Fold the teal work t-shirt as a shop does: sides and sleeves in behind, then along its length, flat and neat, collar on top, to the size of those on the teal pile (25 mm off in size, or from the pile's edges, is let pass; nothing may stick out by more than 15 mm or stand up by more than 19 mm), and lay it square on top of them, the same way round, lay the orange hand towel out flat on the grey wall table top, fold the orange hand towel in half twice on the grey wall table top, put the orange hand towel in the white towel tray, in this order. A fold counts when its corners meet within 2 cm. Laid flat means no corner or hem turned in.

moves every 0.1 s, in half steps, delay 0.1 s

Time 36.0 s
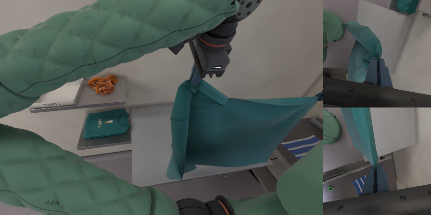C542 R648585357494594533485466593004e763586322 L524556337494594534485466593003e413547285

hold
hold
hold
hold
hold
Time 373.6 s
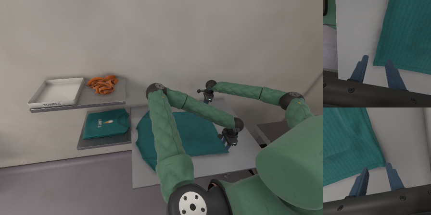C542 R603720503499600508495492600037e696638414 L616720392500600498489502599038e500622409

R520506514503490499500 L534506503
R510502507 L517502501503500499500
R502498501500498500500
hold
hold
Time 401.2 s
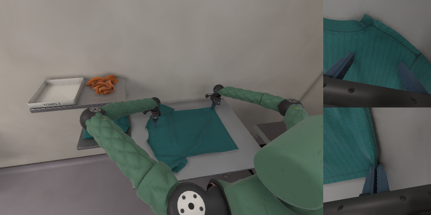C542 R626740512500600500485500599004e698649412 L491737462500600500492500600094e422629367

L503496499
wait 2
L501500498
L501502498
L501506498
L501508498
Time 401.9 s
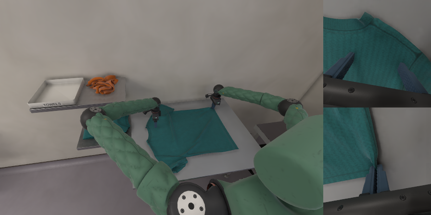C542 R626740512500600500485500599004e698648412 L491737462500600500492500600094e423630367

L502510496
L502510496
L501508498
L501504498
L501500498
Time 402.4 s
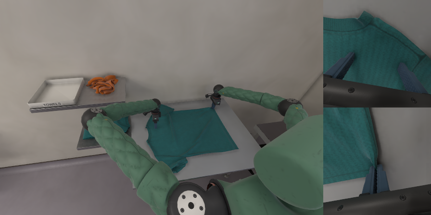C542 R626740512500600500485500599004e698648412 L491741462500600500492500600094e423632368

hold
hold
L497498496
L495498496
L492498494499498502500
L488498492
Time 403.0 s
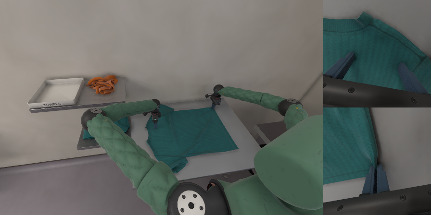C542 R626740512500600500485500599004e698649412 L490741461500600500492500600094e422632367

L484498492500496500500
L480498491
L480498491500496500500
Re475512510 L480498491500496500500e503504504
L483498490500496500500
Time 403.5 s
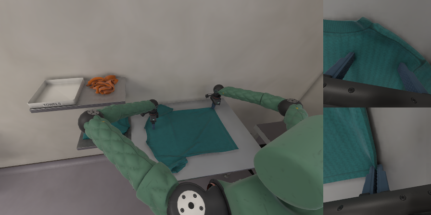C542 R626740511500600500485500599004e698648412 L485741460500600500488500599094e420631364

L486498491
L492498494499498502500
L494498495
L497498496500498500500
hold
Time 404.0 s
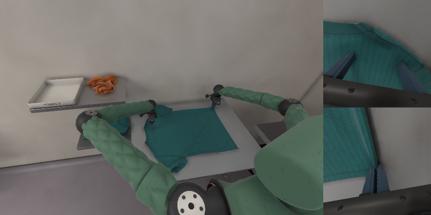C542 R626740512500600500485500599004e698648412 L483741459500600500487500599094e418631362

L499498497
hold
hold
Re480512506 L501498498e520488523
Le528468531
Le534458536
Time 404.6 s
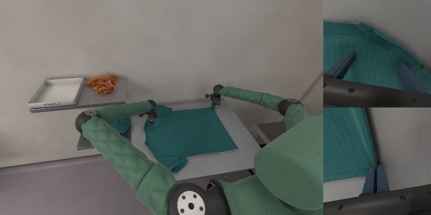C542 R626740511500600500485500599004e698648412 L483741459500600500486500599094e420627364

Le533462533
Le535466534
Le532472531
hold
hold
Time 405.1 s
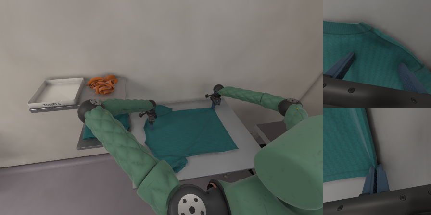C542 R626740512500600500485500599004e698648412 L483741459500600500486500599094e424617367

hold
L503486499501500503500e509516513
L504472500499500506494e505522509
L508458502498498508500e502522505
L512452508501492507488e505522509
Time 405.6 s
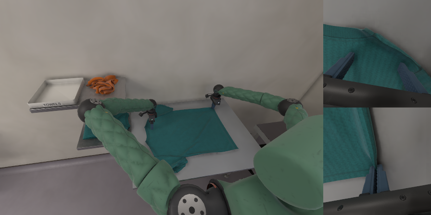C542 R626740512500600500485500599004e698648412 L483738459498600500486500599089e423618366

L516452518506482505500e511512514
L518462526512474503494e517502519
L522466537514470502500e527496528
L523466544514468502493e533492533
L521468550515468501500
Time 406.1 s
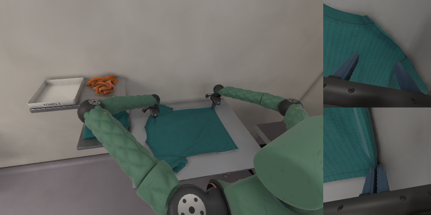C542 R626740512500600500485500599004e698648412 L488728466494600507467492594069e426616369

L521472554515468501494
L518476555515466501500
L516482554514468502495e546504544
L512486550514470498500e539510538
L510490545516470494497e530514530
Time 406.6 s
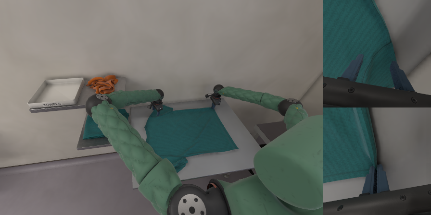C542 R626740512500600500485500599004e698648412 L492722481489598517441480578058e433614375

L505496536514470489500
L506496534514472484496
L506498534516474481500
L506500534516474481497
L504502533515474483500
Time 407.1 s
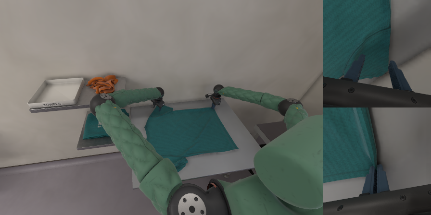C542 R626740512500600500485500599004e699648412 L494722491496596527421480557048e433618376

L504502533515474483496e513528515
L504502533514474480500e513530515
L504504533514474480497e513534515
L502508532516472481500e513538515
L502508532515474483500e515536516
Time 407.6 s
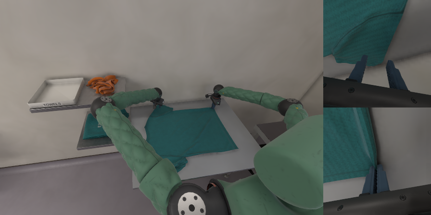C542 R626740512500600500485500599004e699648412 L495724500504592539407490535042e433623377

L500508529512476484500e515538516
L500506522510482487496e516530517
L499506515509486491500
L499504511508490493500
L500500504504494495500
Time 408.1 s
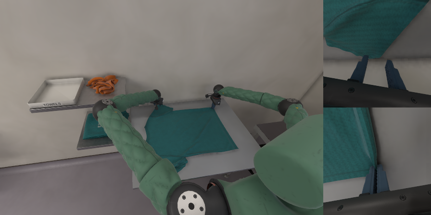C542 R626740512500600500485500599004e698648412 L495726507507587548401499517038e433627378

hold
hold
hold
L501502503500502500500
L502508510502504501503
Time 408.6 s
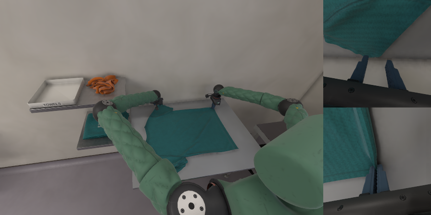C542 R626740511500600500485500599004e698648412 L495727508508587549401500516038e433628378

L504514515502504501500
L506518520503506499500
L506526525504510500500
L506534525504512500500
L506532520
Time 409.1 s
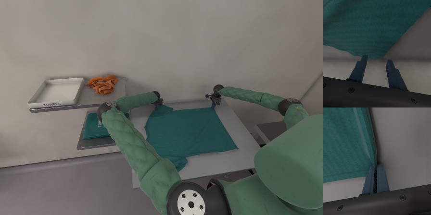C542 R626740512500600500485500599004e698648412 L496734514512585551403500523041e437634381

L505530513503502499503
L506522507
L502516501
L501504498
hold
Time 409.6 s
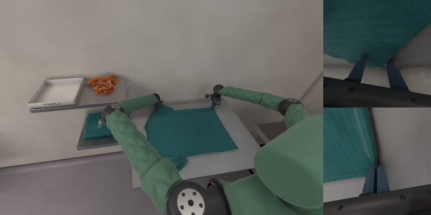C542 R626740511500600500485500599004e699648412 L497740517513585552403500524043e439639383

hold
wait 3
L502498496499500502493
hold
hold
L499498497
